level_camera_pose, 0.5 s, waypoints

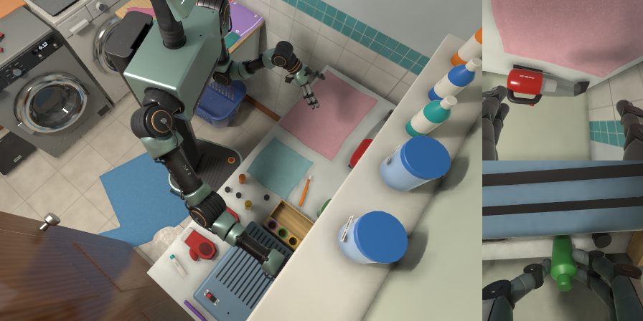R 203 1117 -62, 27 94 -22, 64 0 77, 21, tips 0 -20 145, 12 19 147, -12 18 146. L 325 971 697, 72 64 -25, 33 0 95, 126, tips 0 75 145, 12 -74 147, -12 -74 147. Base. Camera 2033, 0 93 37, 100 0 0
R551779234527594478564500577021t500500500i500500500m500500500 L581743424572564475533500595126t500500500i500500500m500500500 B500500500

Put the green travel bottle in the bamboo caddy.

R549759239526594478564500577007t500513495i500489497m500490497
